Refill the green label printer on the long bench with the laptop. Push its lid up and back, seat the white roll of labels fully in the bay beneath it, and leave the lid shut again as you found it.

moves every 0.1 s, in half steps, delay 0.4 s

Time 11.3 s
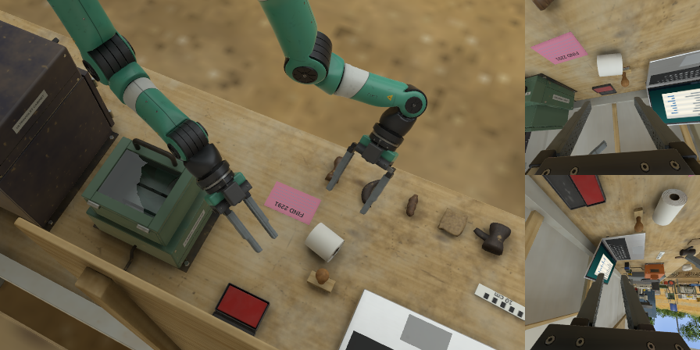C562 R492754344556557440573500568030e416709425 L534778377450563440577500436080e514712425

R500552500e500554500 L500552500e500554500
R500548500e500554500 L500548500e497554501
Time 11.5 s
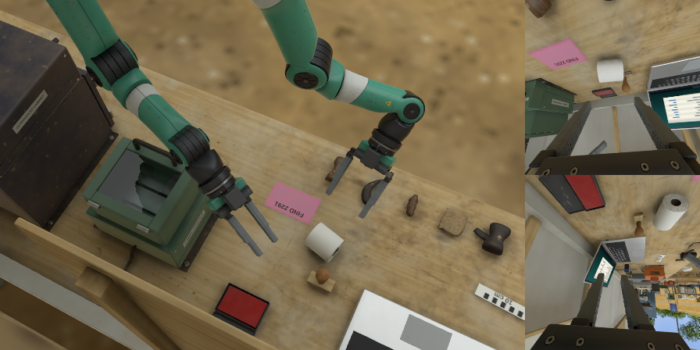C562 R492759344556557440573500568030e416713425 L534784377450563440577500436080e514717425

R500538500e499552502 L500538500e493554501
hold
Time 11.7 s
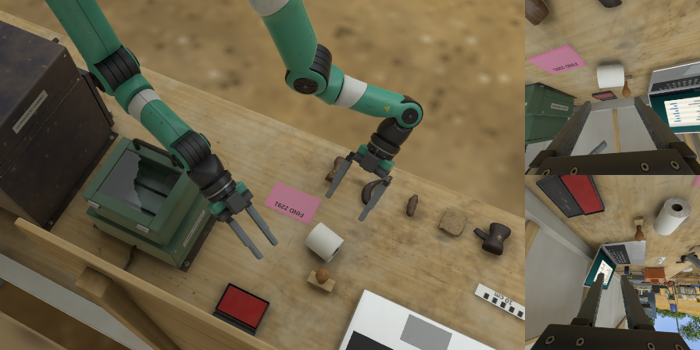C562 R492764344556557440573500568030e416718425 L534788377450563440577500436080e514721425

hold
L500502500
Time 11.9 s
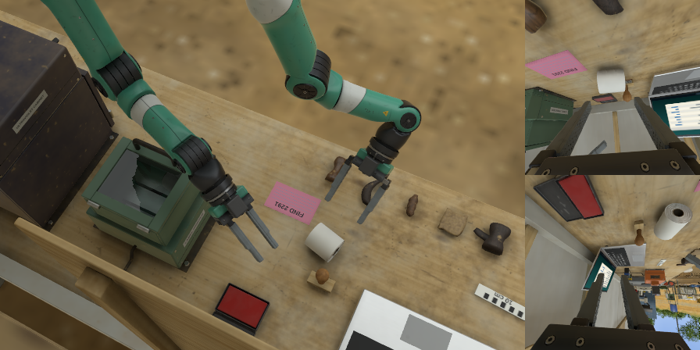C562 R492768344556557440573500568030e416722425 L534792377450563440577500436080e514726425

hold
hold
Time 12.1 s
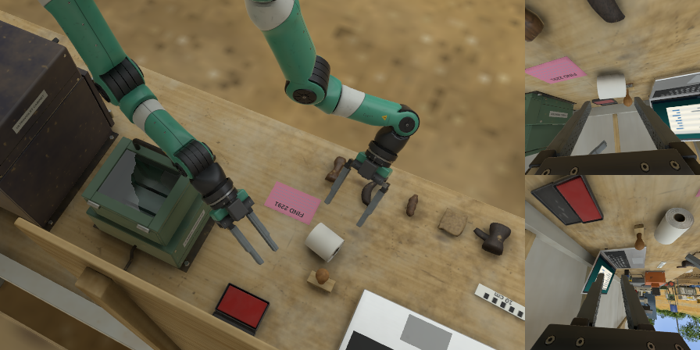C562 R492772344556557440573500568030e416727425 L534796377450563440577500436080e514730425

hold
L495508493
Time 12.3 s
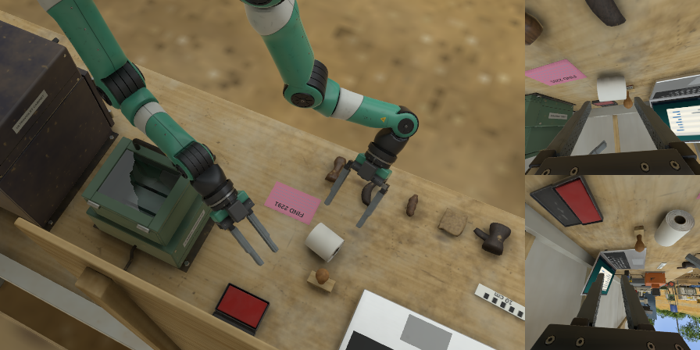C562 R492773344556557440573500568030e416729425 L534797377450563440577500436080e513732425

L485518484500502500500
L474534472500504500500
L465546461
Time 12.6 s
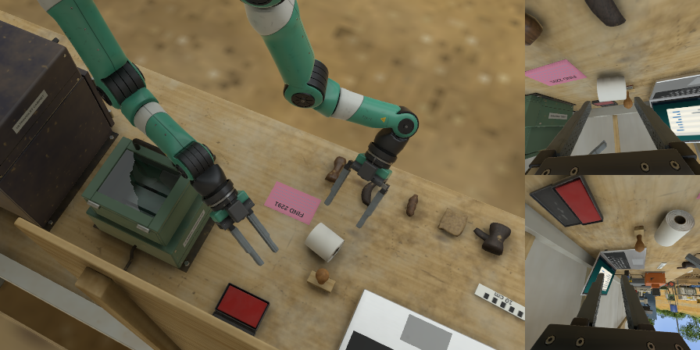C562 R492773344556557440573500568030e416729425 L534797377450563440577500436080e513732425

L463552458500504500500
L462552459
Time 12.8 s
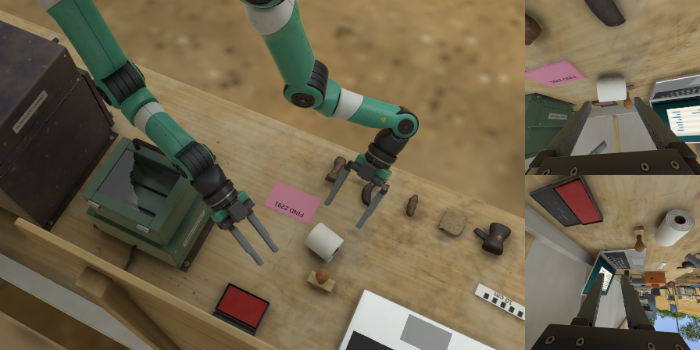C562 R492773344556557440573500568030e416729425 L534798377450563440577500436080e513732425

L465548461
L468544465501500498500
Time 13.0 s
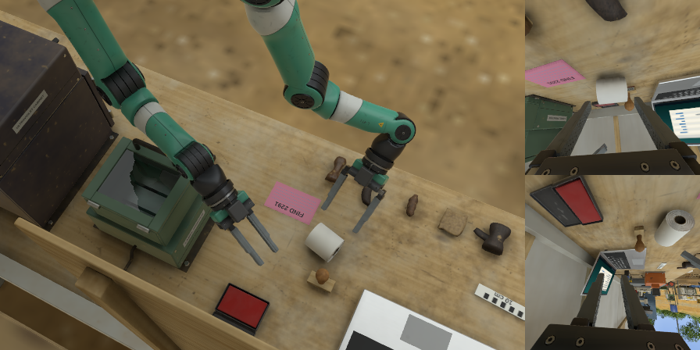C562 R492773344556557440573500568030e416729425 L532800374449563441576500435080e513732424

L472536471
L480526477
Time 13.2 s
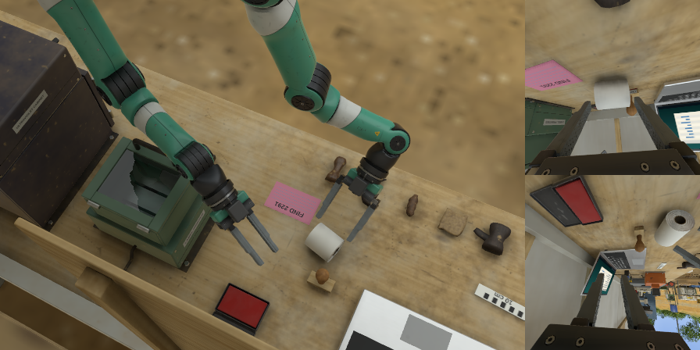C562 R492773344556557440573500568030e416729425 L529804372449562441575500434080e514732423

L488516488
hold
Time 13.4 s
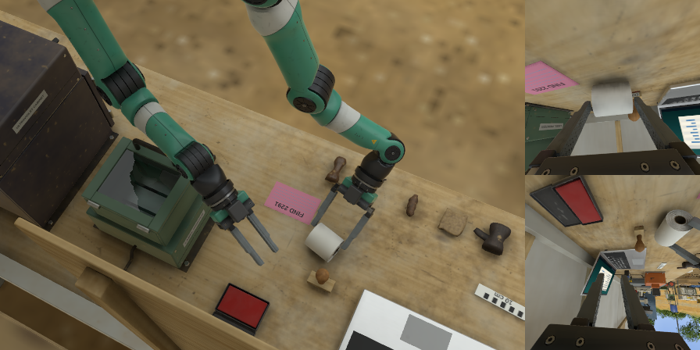C562 R492773344556557440573500568030e416729425 L526809368448562441575500434080e515731421

hold
L500500500500500500460
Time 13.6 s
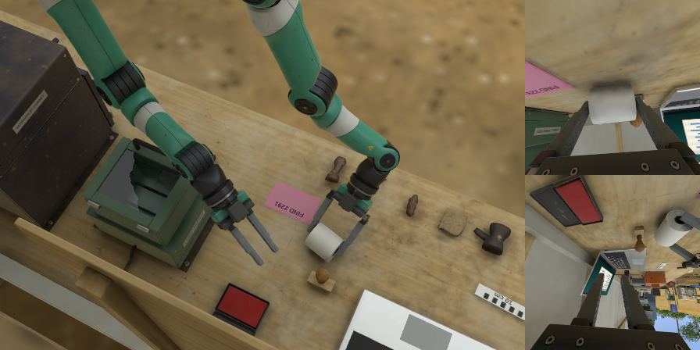C562 R492773344556557440573500568030e416729425 L523812365448563442575500434080e516731419

L500500500500500500460
L500500500500500500460
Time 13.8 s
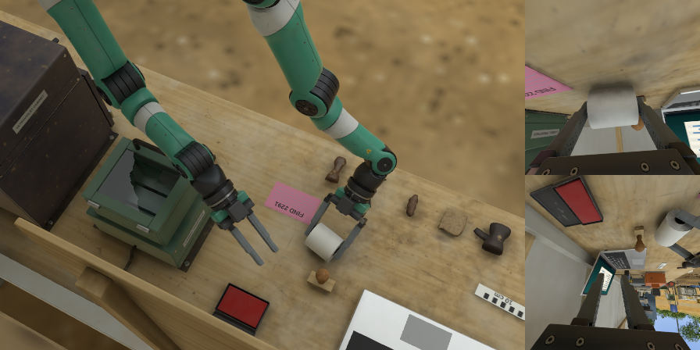C562 R492773344556557440573500568030e416729425 L522813364449563442575500434080e517730418

hold
L500500500500500500490
L500500500500500500490
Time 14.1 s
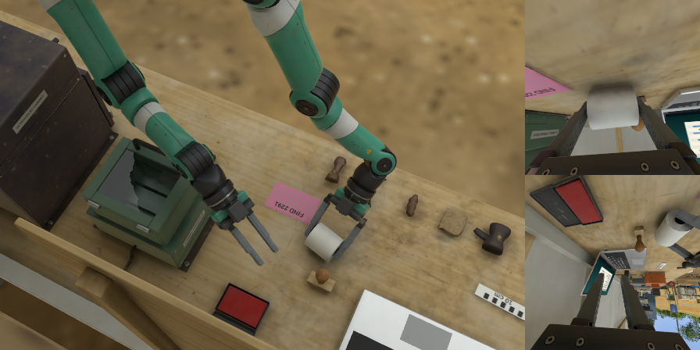C562 R492773344556557440573500568030e416729425 L522813364449563442575500434080e517730418

L500500500500500500490
hold
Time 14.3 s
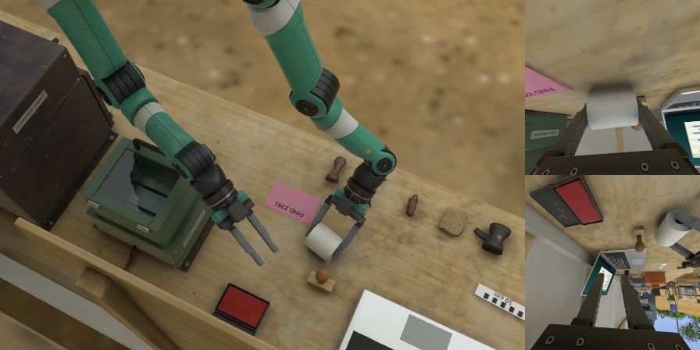C562 R492773344556557440573500568030e416729425 L522813364449563442575500434070e517730418

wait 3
R500496500 L500496500
R500486500e500488500 L500486500e500488500
R500470500e500470500 L500470500e500470500
R500452500e500454500 L500452500e497454501
R500438500e499446502 L502436501e488450506
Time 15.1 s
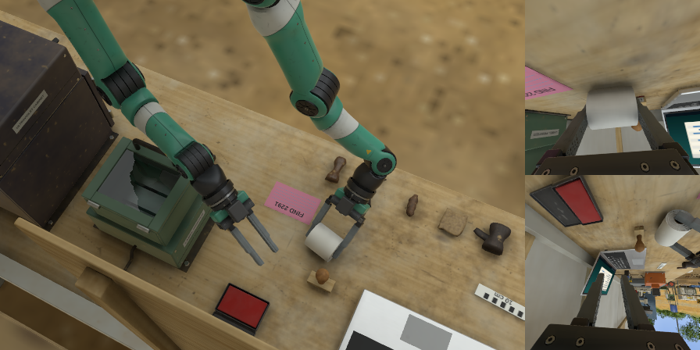C562 R492773344556557440573500568030e416729425 L522813364449563442575500434070e517730418

R500432500e499444502 L500430500e483450507
R500436500e500444500 L500434500e488448506
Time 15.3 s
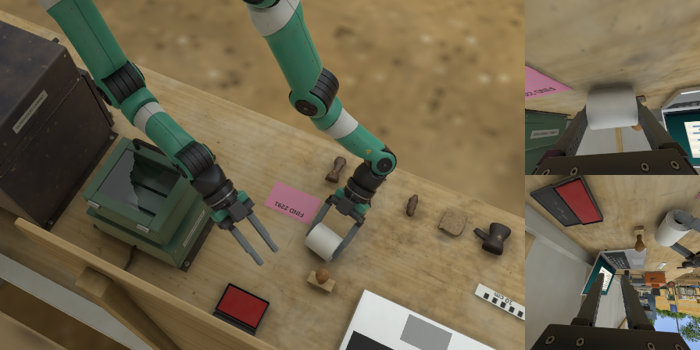C562 R492773344556557440573500568030e416729425 L522813364449563442575500434070e517730418

R500442500e500444500 L500442500e497446501
R500446500e500446500 L500446500e503444499
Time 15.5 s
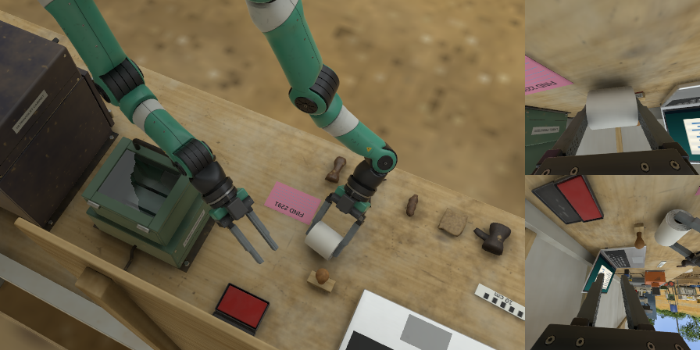C562 R492769344556557440573500568030e416725425 L522809364449563442575500434070e517727418

R500446500e500446500 L500446500e500446500
R500448500e500446500 L500446500e500446500
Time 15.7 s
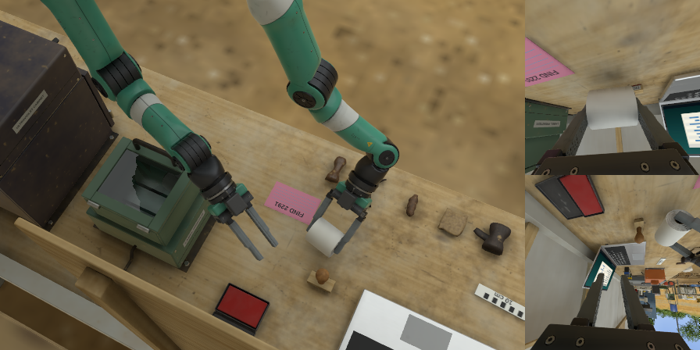C562 R492763344556557440573500568030e416721425 L522804364449563442575500434070e515723419

R500448500e500446500 L500446500e500446500
R500448500e500446500 L500446500e503446499
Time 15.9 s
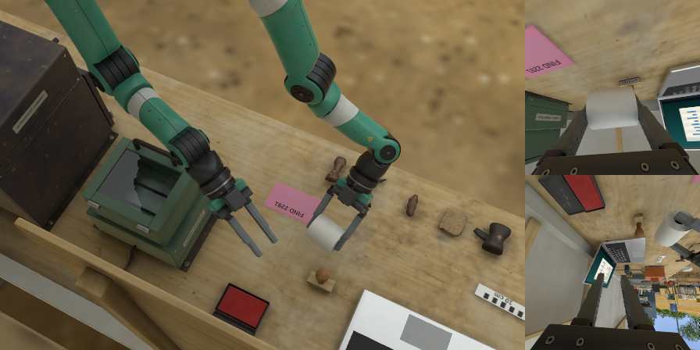C562 R492758344556557440573500568030e416716425 L522798364449563442575500434070e515719419

R500454500e501446498 L500454500e509442495
R500468500e501452498 L500466500e517448493
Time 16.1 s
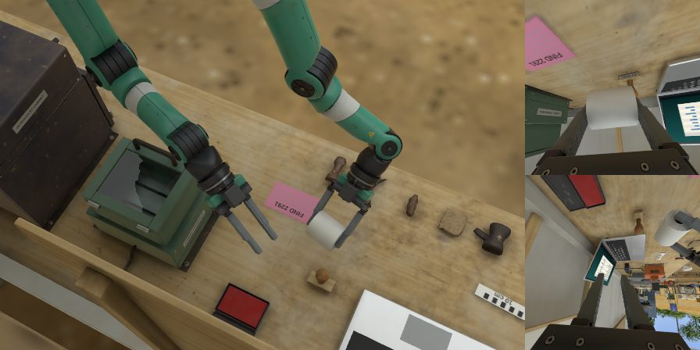C562 R492754344556557440573500568030e416712425 L522794364449563442575500434070e515714419

hold
R500494500
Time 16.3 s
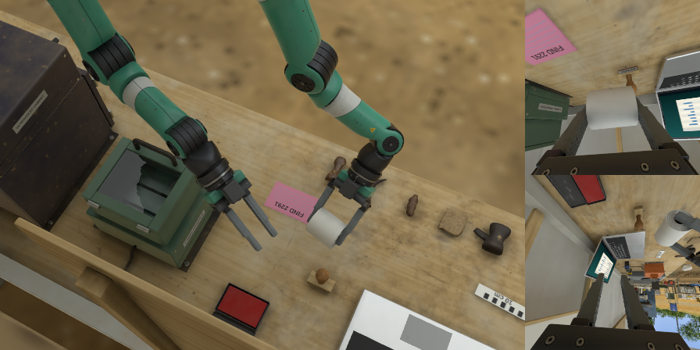C562 R492750344556557440573500568030e416707425 L522790364449563442575500434070e515710419

hold
hold
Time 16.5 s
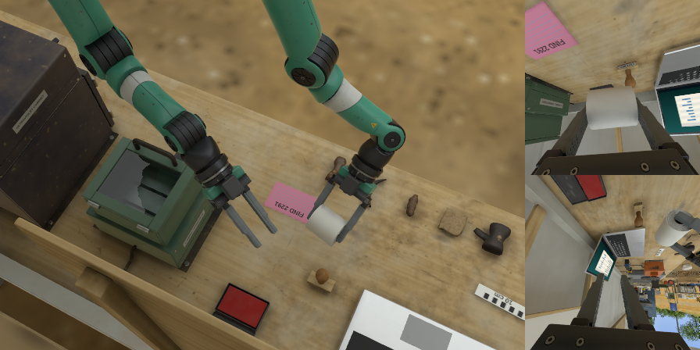C562 R492745344556557440573500568030e416703425 L522785364449563442575500434070e515705419

hold
hold
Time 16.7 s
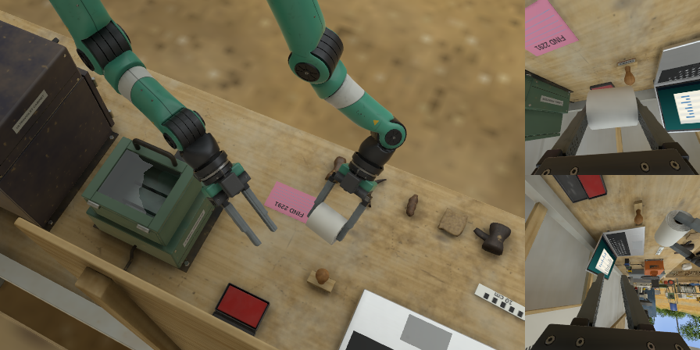C562 R492744344556557440573500568030e416699425 L522783364449563442575500434070e517701418

B499498500
B494492502
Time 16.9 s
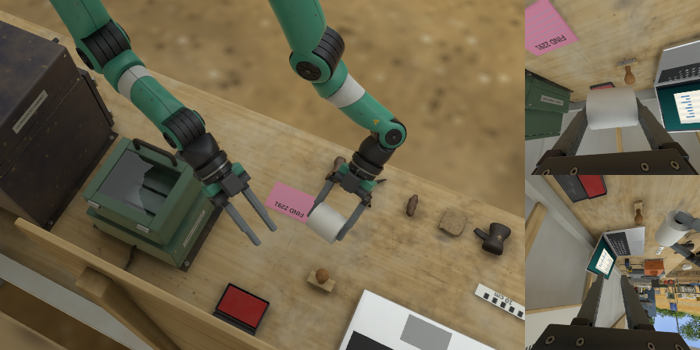C562 R492743344556557440573500568030e416699425 L522783364449563442575500434070e517701418

L500500500 B488483503
B480472505
B474463507
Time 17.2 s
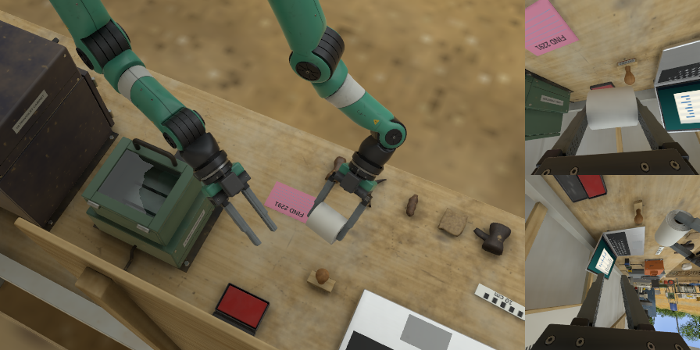C562 R492743344556557440573500568030e416699425 L522783364449563442575500434070e517701418

B468455509
B465450509
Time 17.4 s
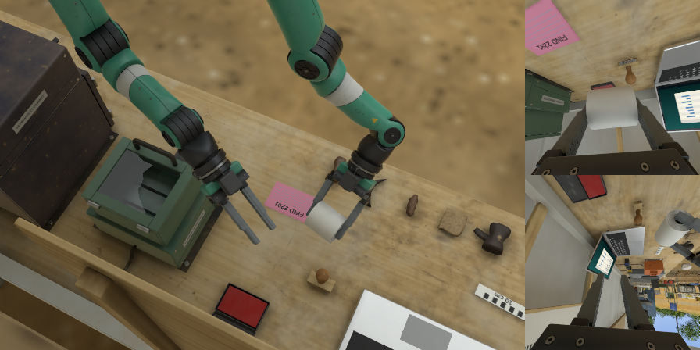C562 R491743345556557440573500568030e415699426 L521783366449563442575500434070e516701419

B462446510
R500500500 B460443511
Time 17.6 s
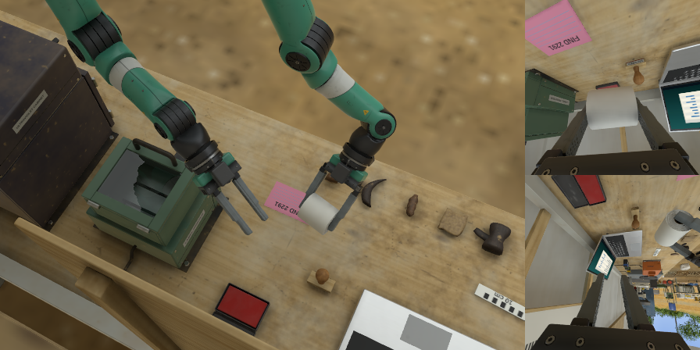C562 R486743351557557441572500569030e411699430 L516783371449563441576500435070e512701424

B459443511
B461444510
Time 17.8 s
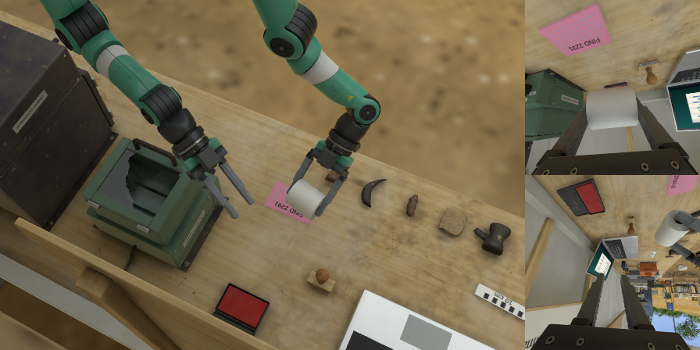C562 R479743360557557441572500570030e403699438 L509783381450563441576500436070e505701432

B464448509
B467453509
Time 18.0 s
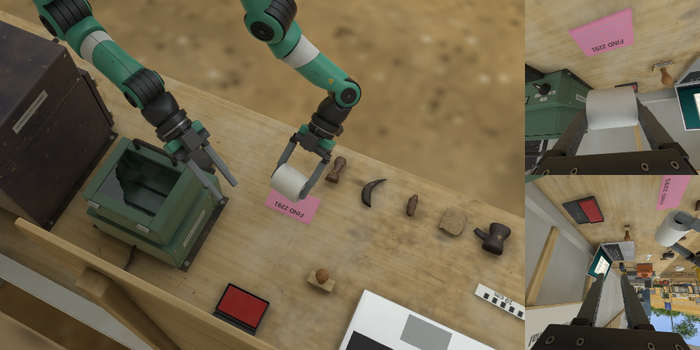C562 R470743371558557442571500571030e394699447 L500783392451563440577500437070e496701443

B472461508
B478469506
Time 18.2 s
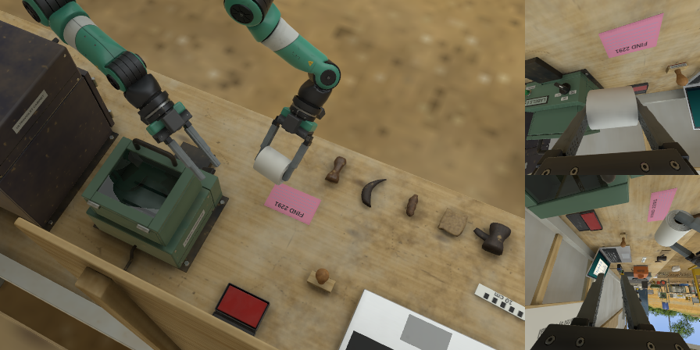C562 R461743382559557443569500572030e384699456 L491783403452563439578500438070e485701454

B484478504
B491488502
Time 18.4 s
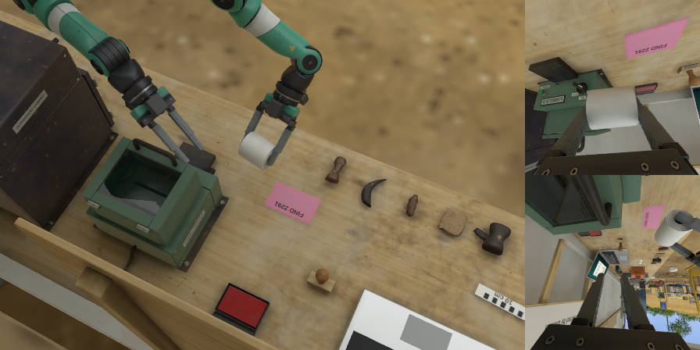C562 R453743391560557444568500573030e374699465 L482783413453563438579500439070e476701464

hold
hold
